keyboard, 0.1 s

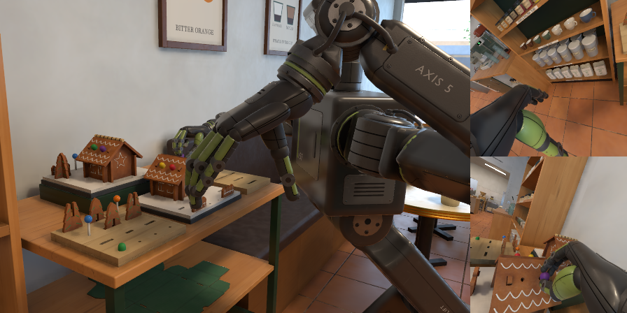R -168 296 1315, -32 76 -57, -77 -55 -31, 10, tips 15 33 124, 24 57 126, 7 59 125, -10 41 59, -22 40 54. L 16 151 467, 0 100 0, 99 0 13, 96, tips 15 12 123, 21 -106 124, 4 -106 125, -13 -107 122, -28 -104 102. Base. Camera 1236, 1 22 97, 100 -2 0

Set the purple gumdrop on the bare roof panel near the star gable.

R> a1 f2 s1 x10
